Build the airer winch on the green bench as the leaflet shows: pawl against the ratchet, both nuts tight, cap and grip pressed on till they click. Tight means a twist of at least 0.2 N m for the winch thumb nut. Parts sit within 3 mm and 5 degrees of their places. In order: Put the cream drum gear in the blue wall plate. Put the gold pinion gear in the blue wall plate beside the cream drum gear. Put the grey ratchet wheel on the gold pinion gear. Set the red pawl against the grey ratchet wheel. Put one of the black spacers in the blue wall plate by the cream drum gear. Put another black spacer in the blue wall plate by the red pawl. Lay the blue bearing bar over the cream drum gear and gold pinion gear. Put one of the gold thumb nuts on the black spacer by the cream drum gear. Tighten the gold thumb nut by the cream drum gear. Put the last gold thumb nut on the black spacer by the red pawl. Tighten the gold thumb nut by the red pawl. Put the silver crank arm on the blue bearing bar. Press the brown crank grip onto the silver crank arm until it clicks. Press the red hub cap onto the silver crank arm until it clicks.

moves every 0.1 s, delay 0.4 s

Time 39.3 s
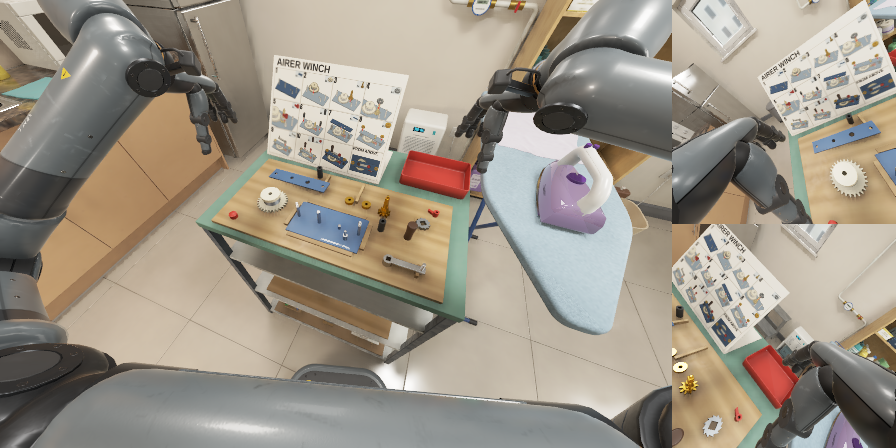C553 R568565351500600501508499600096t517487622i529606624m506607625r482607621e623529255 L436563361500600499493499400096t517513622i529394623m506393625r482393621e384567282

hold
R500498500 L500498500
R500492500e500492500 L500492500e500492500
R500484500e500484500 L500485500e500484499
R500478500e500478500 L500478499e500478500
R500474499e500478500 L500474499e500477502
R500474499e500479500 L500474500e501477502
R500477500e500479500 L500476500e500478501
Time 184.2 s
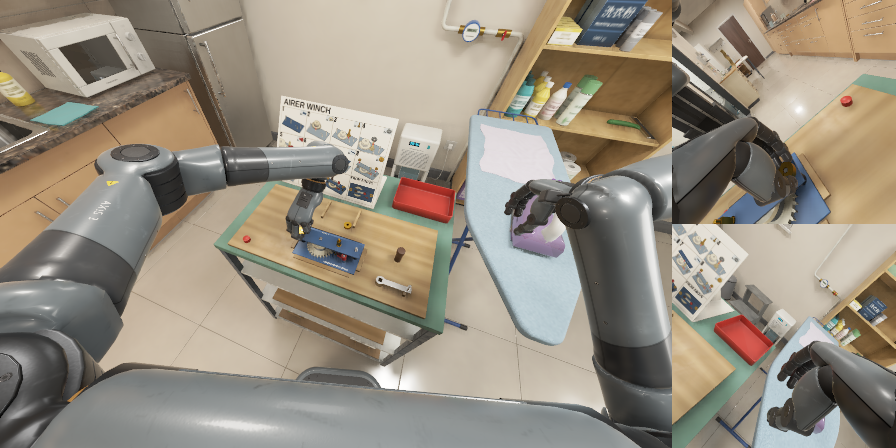C553 R598596329499600501525500597038t517519624i526574625m506574625r487540567e604605236 L472634351499600500543500590019t517471623i525435624m506436624r486457556e427558316

L499497500501469500500
L499497500500456499500r500500501e480499494
L499498500500448499500i500499500m500499500r500501505
L499499500500446499500t499501500r500503506
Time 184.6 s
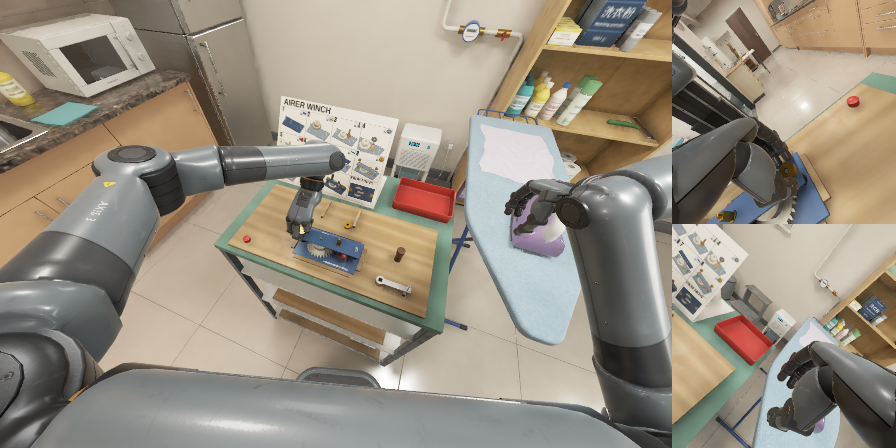C553 R598596329499600501525500597038t517519624i526574625m506574625r487540567e604605236 L472634351500600500533500594024t518474624i525433624m506433624r486457556e426558316

L499500499500445499500m500499500r500502507e460497480
L499500499500445499500r500501505
L500500499500445498500r500500504e460488474
L500500499500445498500
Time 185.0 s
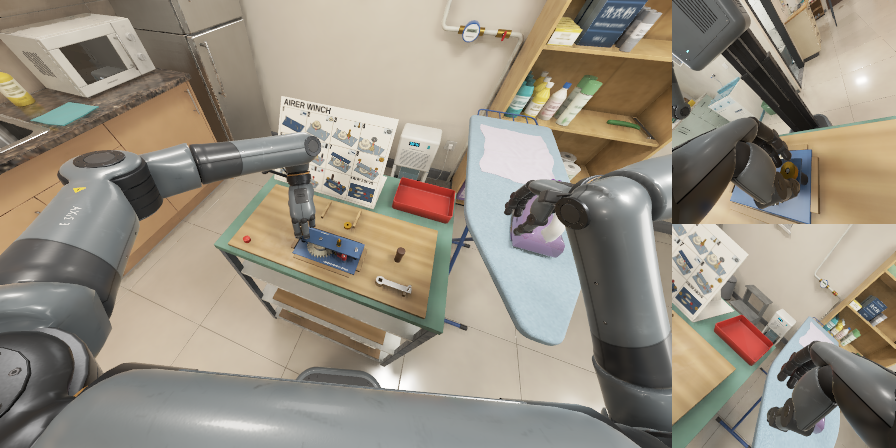C553 R599596329499600501525500597038t517519624i526574625m506574625r487540567e604605236 L472633351499600501468499595027t518475624i526431624m506431624r487458559e417558313

L500500499500449499500
L500500499501455499500e477479480
L500500499501460499500
L500500499501465499500e490480488
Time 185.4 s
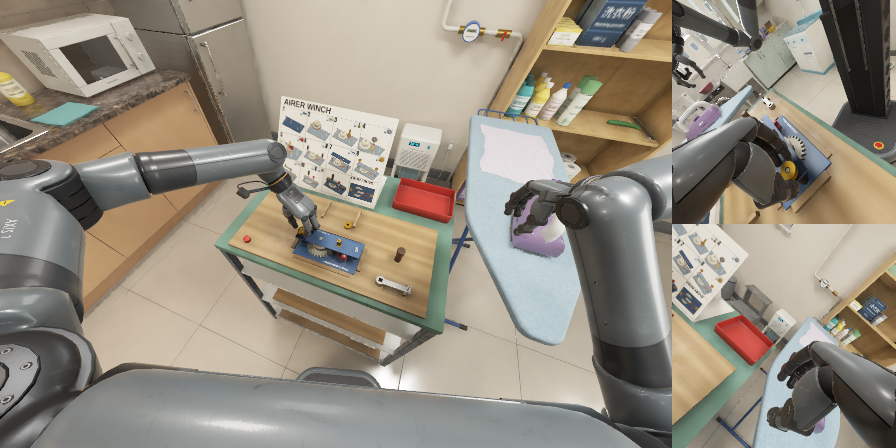C553 R599596329499600501525500597038t517519624i526574625m506574625r487540567e604605236 L472633351499600501409499542029t517476624i526431625m506431624r487460566e401555303

L501501498500469498500e490495488
L503501498500471498500e486516485
Re500502502 L503502497500470499500e486532482
L501503498501464500500e488545479
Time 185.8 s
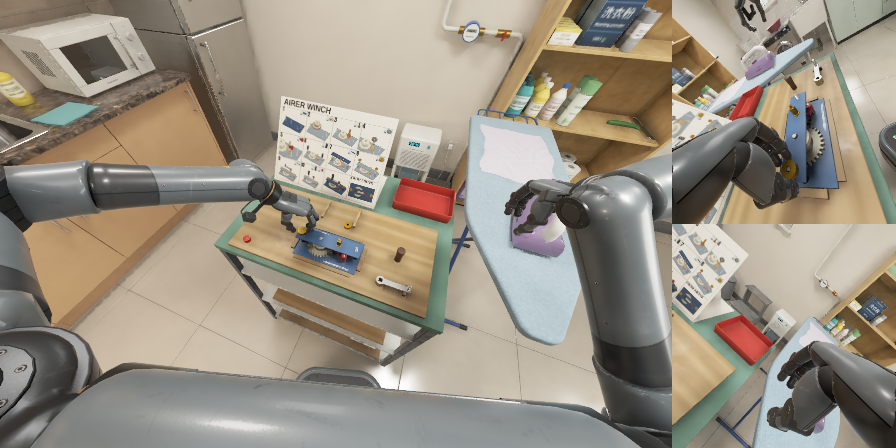C552 R599595329499600501525500597038t517519624i526574625m506574625r487540567e605605236 L471633352498600500401499484029t517476624i526431625m506431624r487460566e391547295

L500502500501458500500
L500501501502467499500
L501500501502485499500
hold
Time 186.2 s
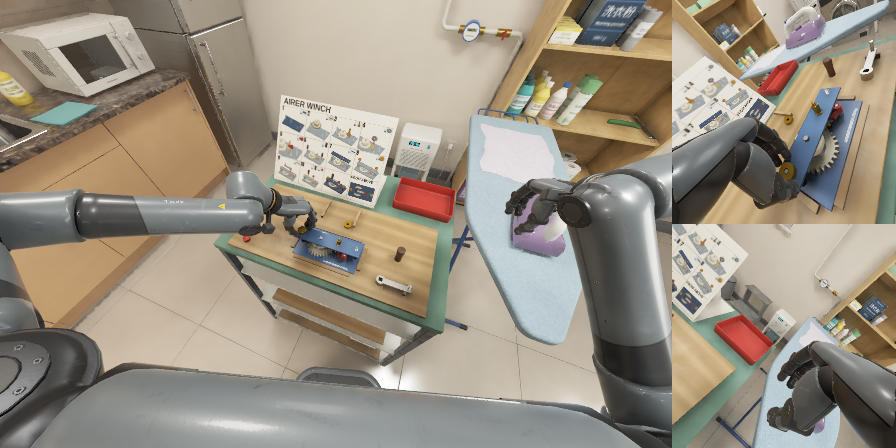C553 R599595329499600501525500597038t517519624i526574625m506574625r487540567e605605237 L472634351499600499423499436029t517476624i526431625m506431624r487460566e386551289

hold
hold
hold
hold
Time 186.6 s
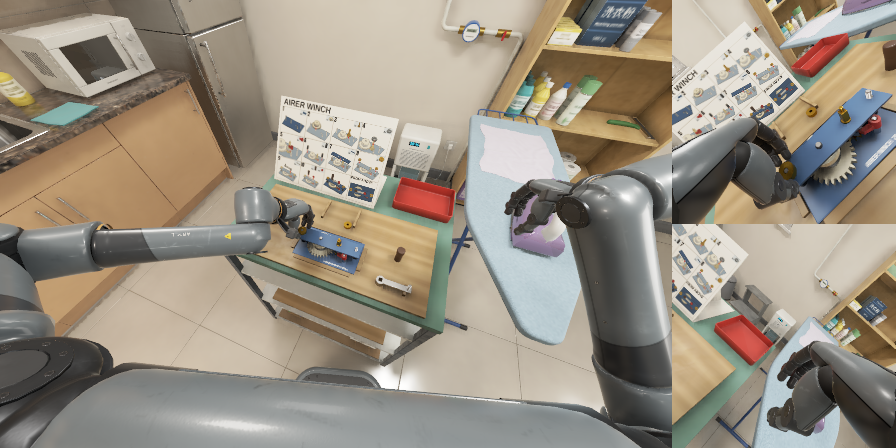C552 R599595329499600501525500597038t517519624i526574625m506574625r487540567e604605237 L471635351500600501451501413029t517476624i526431625m506431624r487460566e385564284

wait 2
L500501499500500501500t500495500i500503500m500503500
L501500499500501501500t500494500i500505500m500505500
L501500499500502501500
L501500500500502501500t500498500i500505500m500505500
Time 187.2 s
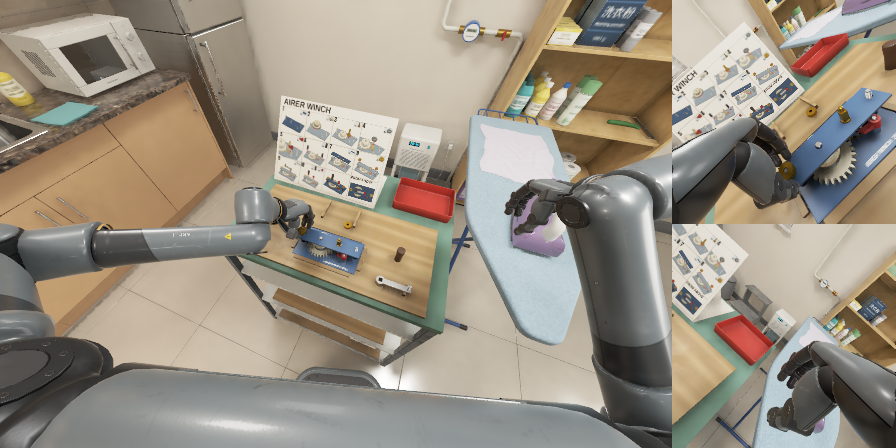C552 R598595329499600501525500597038t517519624i526574625m506574625r487540567e604605236 L472635351500600501451501413029t517476624i526431625m506431624r487460566e385564284

L500500500500503500500t500496499i500501500m500501500
L500500499500505500500t501490497i500503499m500503498r500500498
L500500499500511500500t502484495i500505498m500505497r500500497
L500500500500518500500t501484495i499507498m500507497
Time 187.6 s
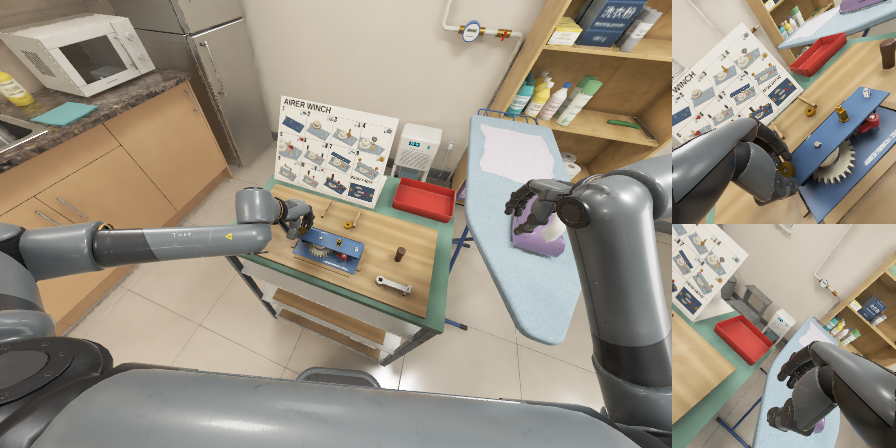C552 R599595329499600501525500597038t517519624i526574625m506574625r487540567e604605236 L472635351499600501450500413021t517472624i525434625m506434625r487460566e385564284

L500500500499526500500m500508498r500500497
L500500500499531501500t501487496m500507498r500500497
L500500501500533501500t501488497
L499501501500533501500t501486496r500500497
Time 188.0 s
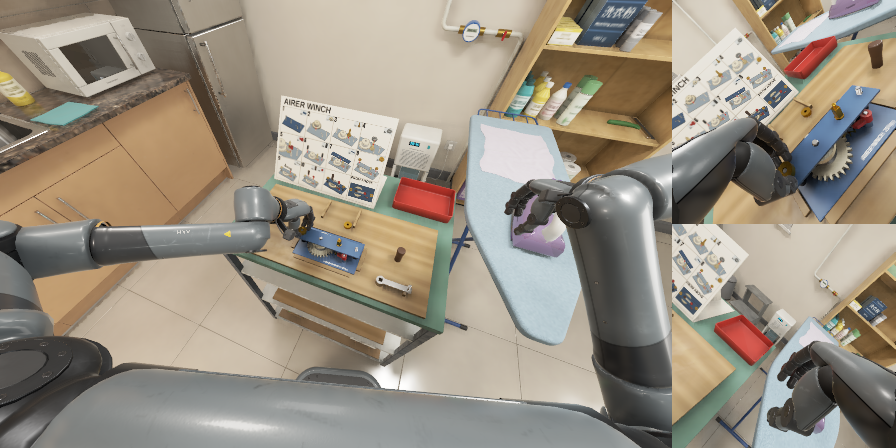C553 R599595329499600501525500597038t517519624i526574625m506574625r487540567e604605236 L472635351498600501445500417020t517471624i525435625m506434624r487460565e385562285

L499501501500533501500t501485495
L499501501499534501500r500499497e513495517
Re501498499 L499501502499538501500
L500501502499547501500
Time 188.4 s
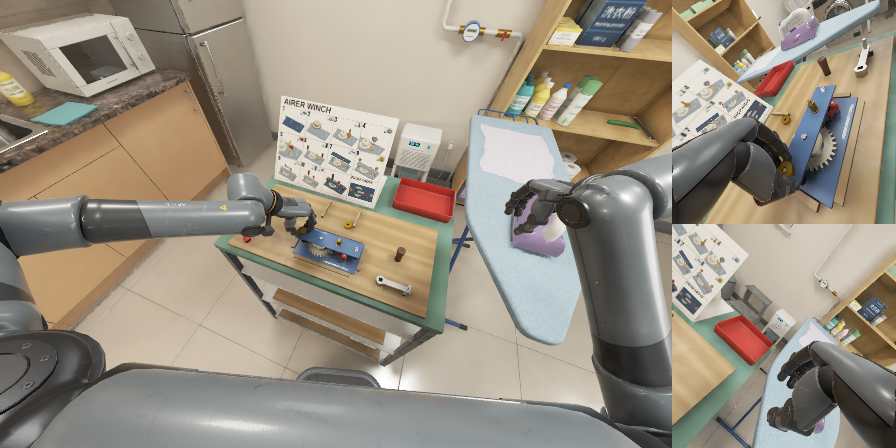C552 R599595329500600501525499597038t517519624i526574625m506574625r487540567e604605236 L472635351498600501413499450019t517470623i525435624m506435624r487460561e386553289

L500501501498553501500t501485496r500499499
L500501501498555501500
L501500501499555502500e541512528
L501500500499555502500
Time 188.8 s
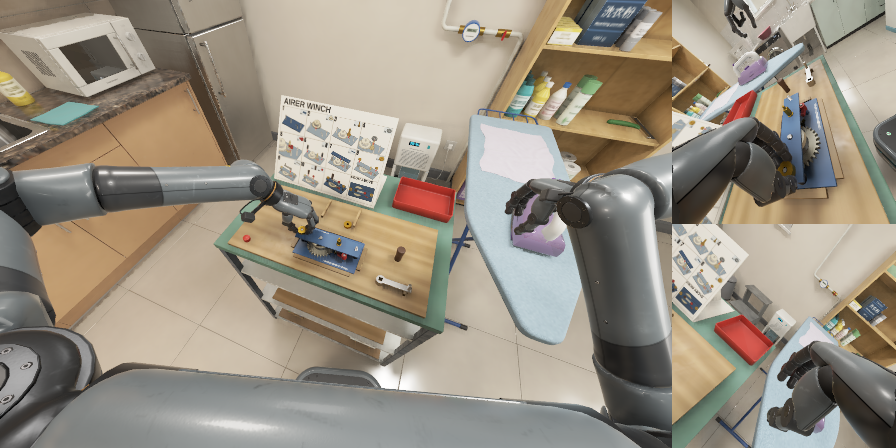C552 R599595329499600501525499597038t517519624i526574625m506574625r487540567e605605237 L472634351498600502400498499018t517470623i525435624m506435624r487459558e392550296

L501500500499556502500e543504522
L501500499499555502500
L501499499500555502500
L501499499500556502500e528498510
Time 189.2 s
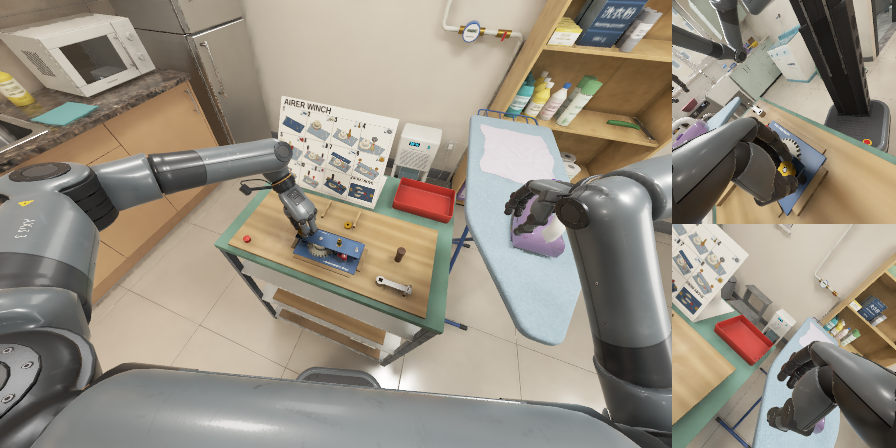C553 R599596329500600501525500597038t517519624i526574625m506574625r487540567e605605236 L472635351500600501430499571018t518470623i525435624m506435624r487458557e406558307

L501499499500544502500
L500499498500522502500
L500499498
Lt499485496r500499499
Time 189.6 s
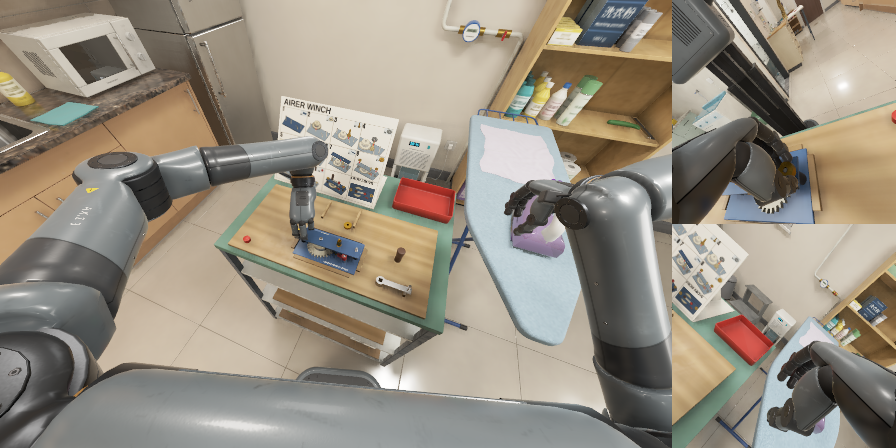C553 R599596329500600500525500597038t517519624i526574625m506574625r487540567e605605236 L472635351500600501504499600019t518470623i525435624m506435624r487458557e421560314

L500499499500500501500
hold
hold
L500499499500500500500t500492498i500504499m500503499
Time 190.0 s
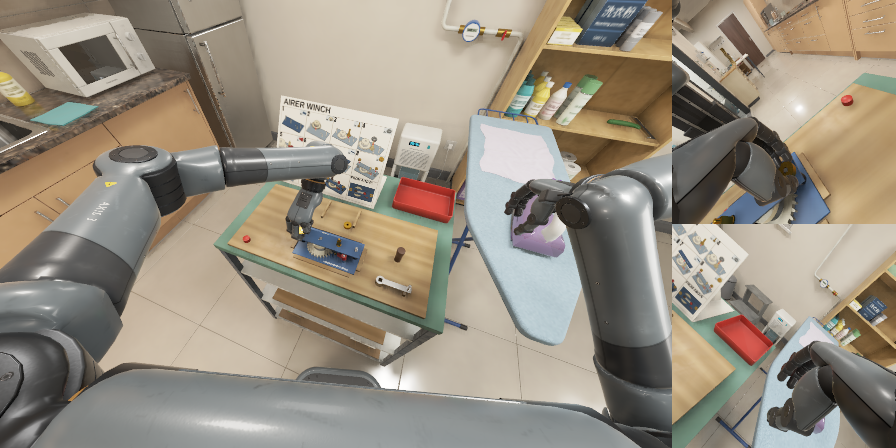C553 R598595329499600501525500597038t517519624i526574625m506574625r487540567e605605236 L472635351499600501542499591019t518471623i525435625m506436624r487458557e426558316

Lt500501500i500501500m500501500
L499499499500498500500i500499500m500499500
L500499499500494500500t500501500i500498500m500498500
L500498500500486500500t500501500i500497500m500497500
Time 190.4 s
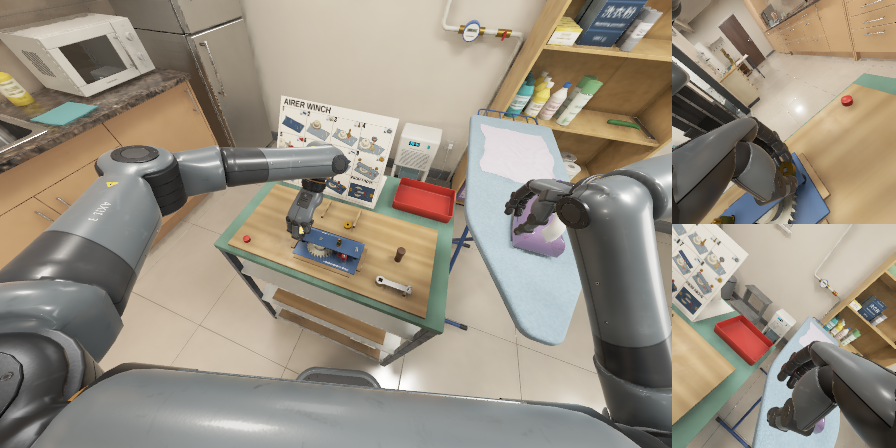C553 R599595329499600501525500597038t517519624i526574625m506574625r487540567e605605236 L472635351499600501543500591019t517471624i525435625m506435624r486457556e427558316

L499497500500477500500t500502500i500497500m500497500
L499497500500465500500t500503500i500497500e485499495
L499498500500454500500r500502504
L499499500500449499500i500499500m500499500r500503506e469498488
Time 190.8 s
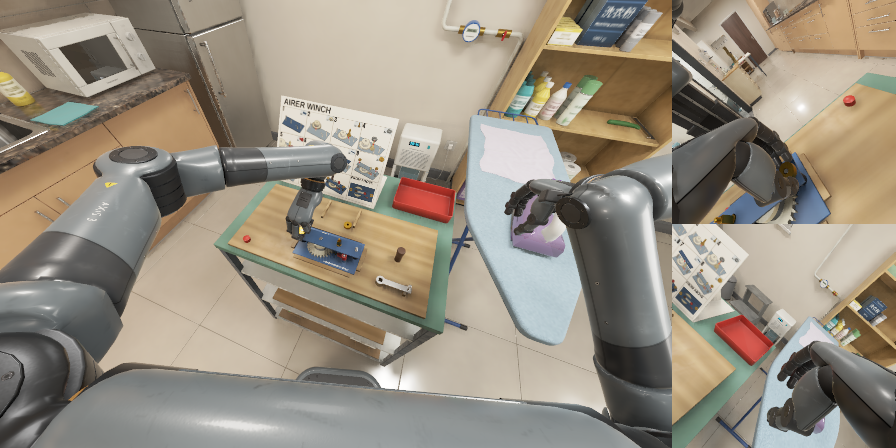C553 R599595329499600501525500597038t517519624i526574625m506574625r487540567e605605236 L472634351500600500539500592022t518473624i525434625m506434624r486457556e426559316

L499500500500448499500t499501500r500502508
L499499500500449499500
L499500499500449499500r500500504e461491478
L499500499500448499500
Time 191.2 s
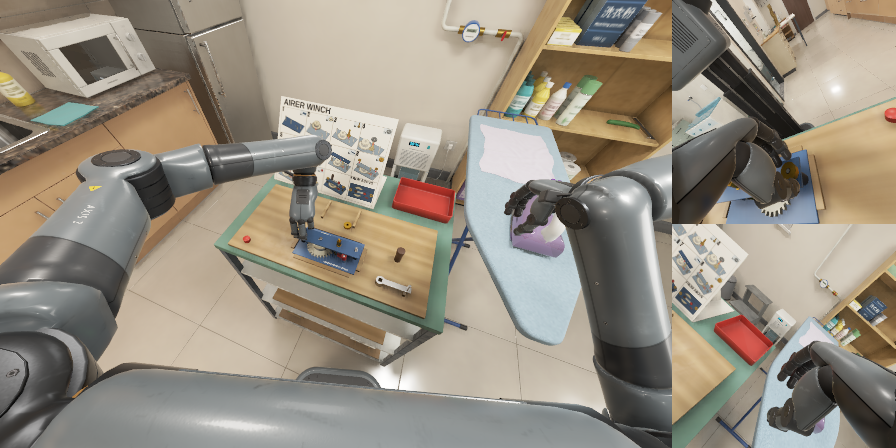C553 R598596329499600501525500597038t517519624i526574625m506574625r487540567e604605236 L472633351499600500491499600028t518475624i526431625m506431625r486458557e420559314

L500500499500448499500r500500502
L500500499501448499500
L499500499501450500500e476475478
L500500499501458499500
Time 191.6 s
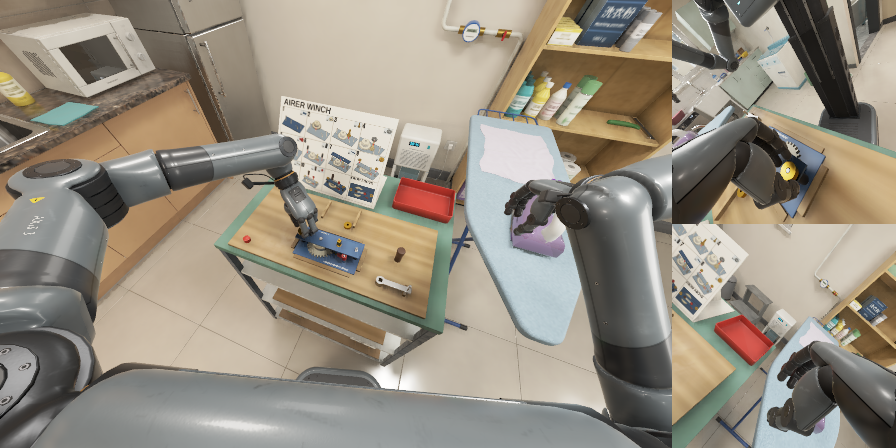C553 R599595329499600501525500597038t517519624i526574625m506574625r487540567e605605236 L472633351499600500424499565029t517476624i526430625m506431625r487460565e404557306

L501501498501466498500
L502503497500471499500
Re501500500 L503502498500471499500e488519485
L502502498500468499500e486536480
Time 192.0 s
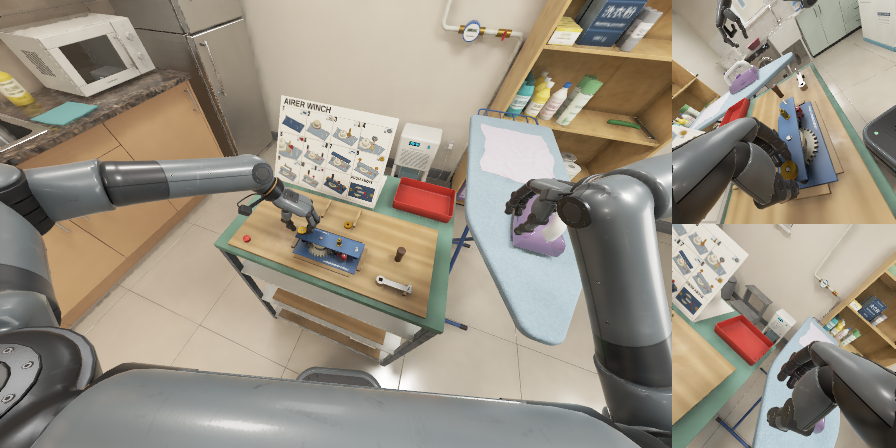C553 R599595329499600501525500597038t517519624i526574625m506574625r487540567e605605236 L471634351498600500400498494029t517476624i526430625m506431625r487460567e392550296

L500502498501465499500
L500501500502473499500
L501500500502487500500
hold
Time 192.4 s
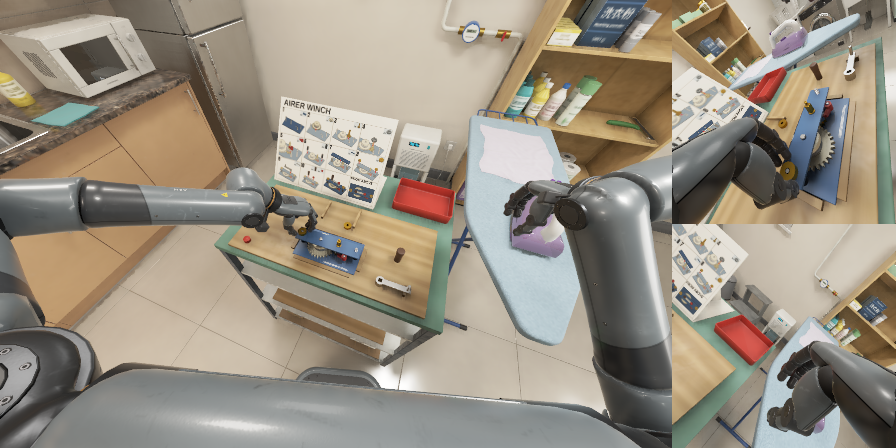C552 R598596329499600501525500597038t517519624i526574625m506574625r487540567e604605236 L472635351499600499411499454029t517476624i526430625m506431625r487460567e387550290

hold
L500500500t500498500i500501500
L500500500500501500500t500494500i500505500m500505500
L500500500500501501500
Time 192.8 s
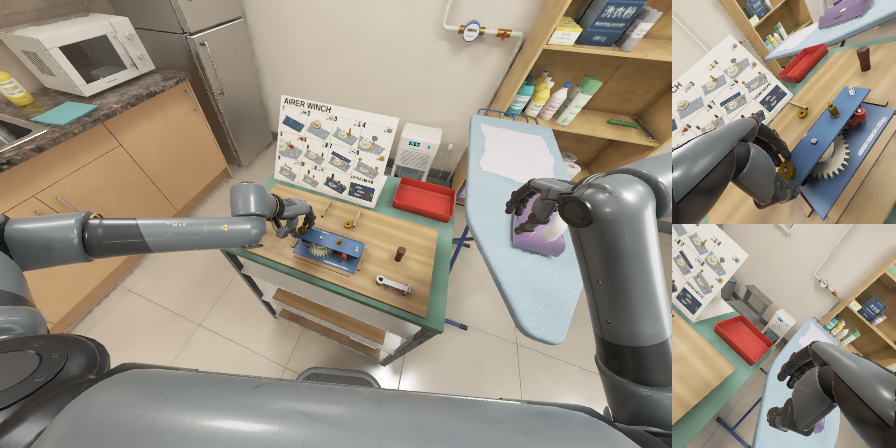C552 R599595329499600501525499597038t517519624i526574625m506574625r487540567e605605237 L472634351500600500439500421029t517476624i526430625m506431625r487460567e385559285

L500500500501502501500t500494500i499505500m500505500
L500499500501503500500t500498500i500501500m500501500
L500500500500503500500t501492498i500503499m500503499r500500499
L500500500500504500500t501486496i500506498m500505498r500500497
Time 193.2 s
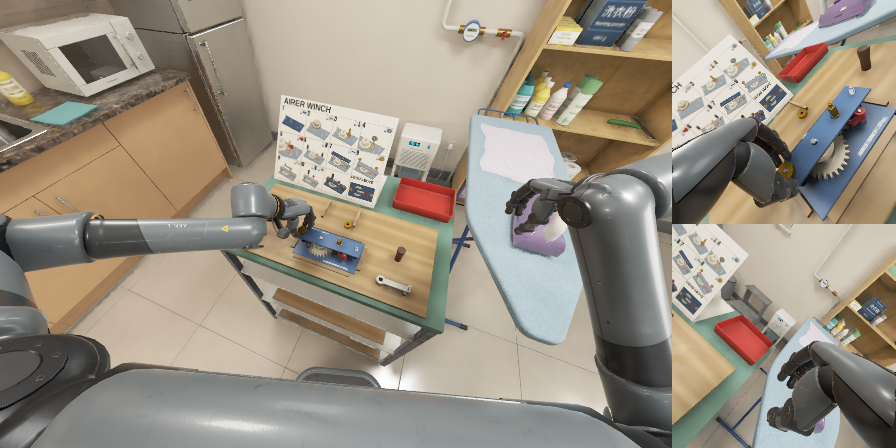C552 R599595329499600501525500597038t517519624i526574625m506574625r487540567e605605236 L472634351500600500438500421024t517473624i525433625m506433625r487460567e385559285

L500500500500511500500t502483495i499508498m500507497
L500500500500518500500r500500497
L500500500500524500500t501484495i499509498m500508497r500500497
L500500500499527501500r500500497
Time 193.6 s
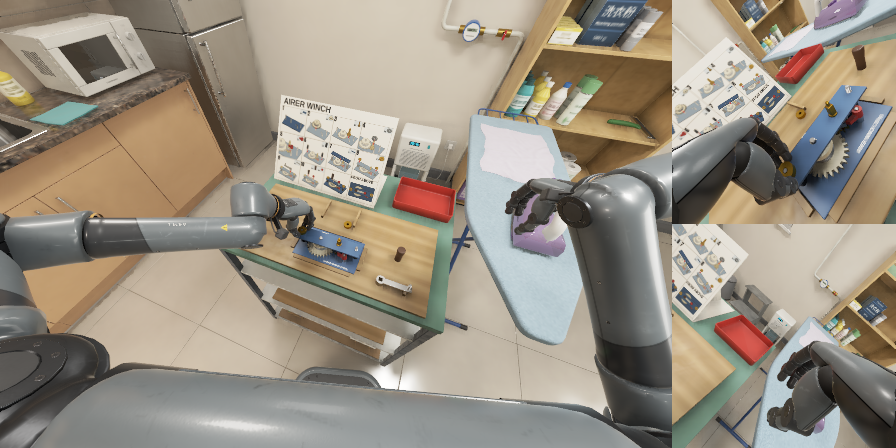C552 R599595329499600501525500597038t517519624i526574625m506574625r487540567e605605236 L472634351499600501435500424020t517472624i525435625m506435625r487460566e385559285

L500500501499529501500r500500497
L500500501500528501500t499485495r500500497
L500500500500518500500
Lt498484495r500499497
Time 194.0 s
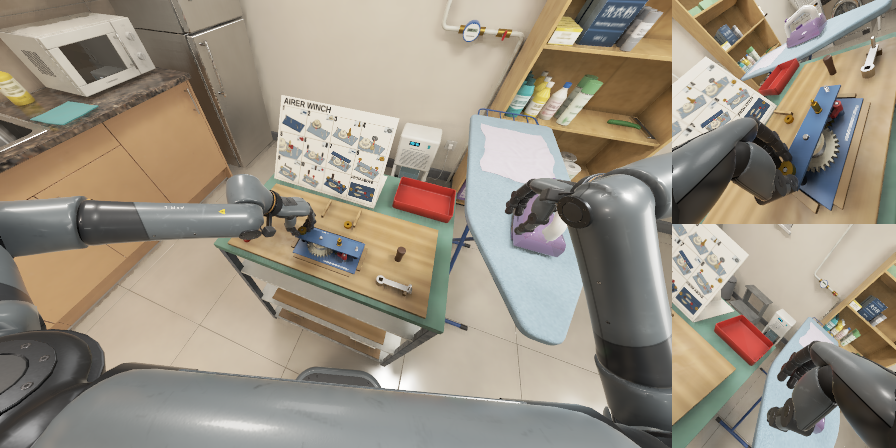C552 R599595329500600501525499597038t517519624i526574625m506574625r487540567e605605236 L472634351499600501416500445018t518470624i525435625m506435624r487460562e385554288

hold
hold
L501500499t498481494i499510497m500507497r500499499
L501501499500503500500t498479493i499511496m500508497r500498499
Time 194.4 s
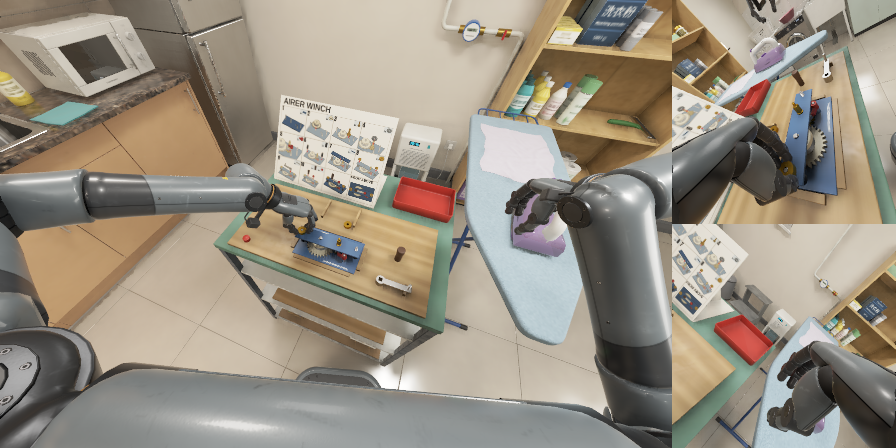C553 R598595329499600501525500597038t517519624i526574625m506574625r487540567e605605236 L472634351500600501404500474018t519470624i525435625m506437624r487460559e389548292

L501501500500516500500
L501501500500530501500
L502501500500537501500t499478493i499511497m500509497
L502501500499536500500t498477492
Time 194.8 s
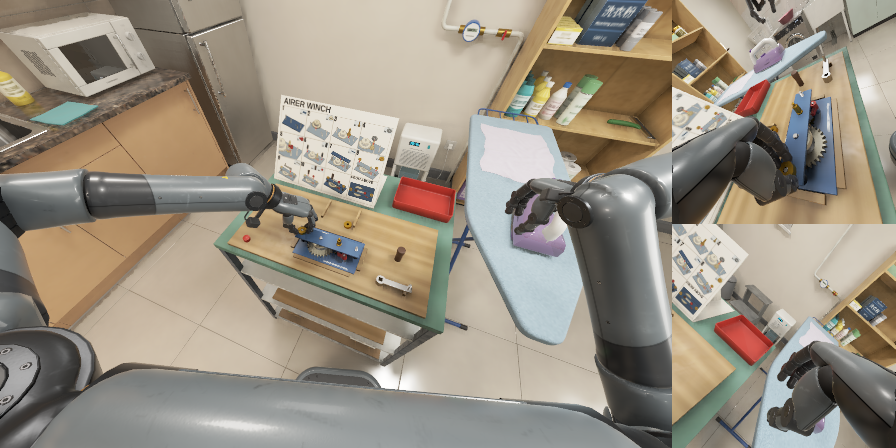C552 R599595329499600501525500597038t517519624i526574625m506574625r487540567e605605236 L472634351499600501403500474018t518470624i525436625m506437624r487458557e389548293

L502501499499523500500
Lt497478492m500507497
L501501498500502500500t496478493m500506497
Lt496479493i499510497
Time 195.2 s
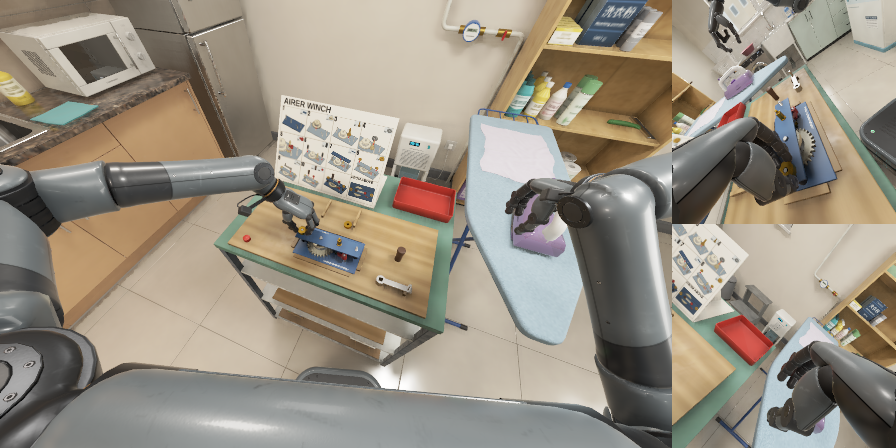C552 R599595329500600501525499597038t517519624i526574625m506574625r487540567e605605236 L472634351499600501401499516018t519471624i525436624m506438624r486457556e393552297

Lt495480493
L502501499500504501500t495481494m500505498
L501501498500520501500
L501501498500534501500e523507518
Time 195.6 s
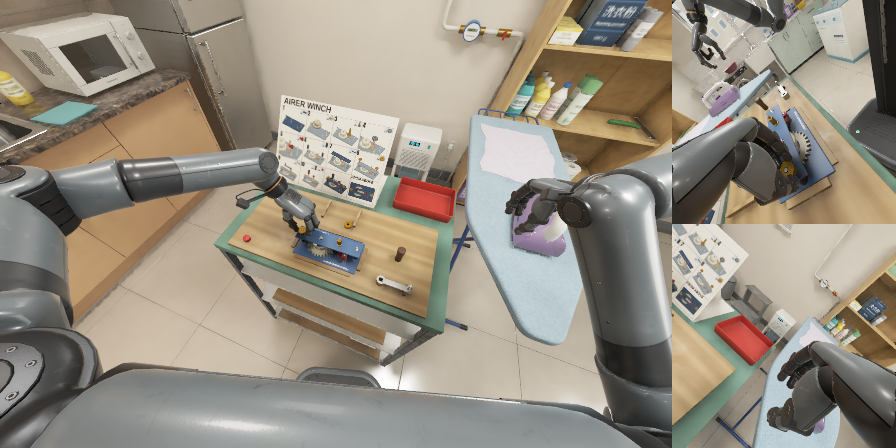C553 R599595329500600501525500597038t517519624i526574625m506574625r487540567e605605236 L472634351500600501404500529018t519471624i525436625m506438624r486457556e396555299

L502501499499527501500
L502500501500511500500i500506499m500509497
L502500500500503500500
hold
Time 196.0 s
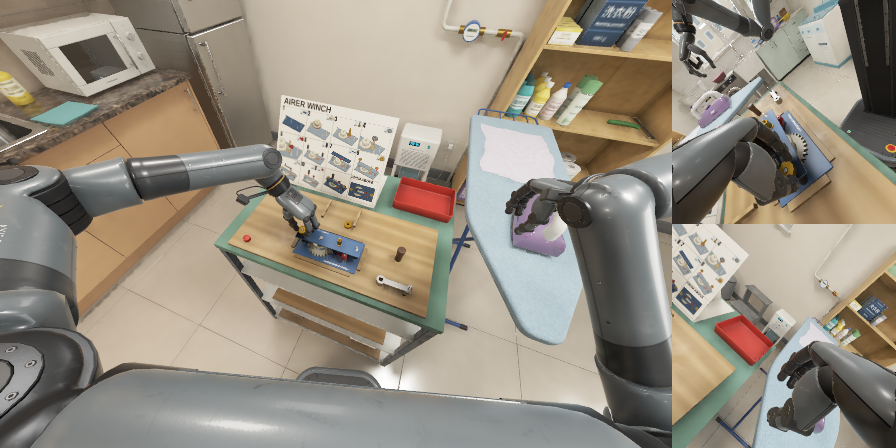C552 R599595329500600501525499597038t517519624i526574625m506574625r487540567e605605237 L472634351500600501411500546018t518471624i525437624m506436624r486457556e398556301

Lt495481494i500505498m500508497
L503501500500504500500t495483494i500504498m500507497
L503501500500520501500t494484495
L503501500500534501500
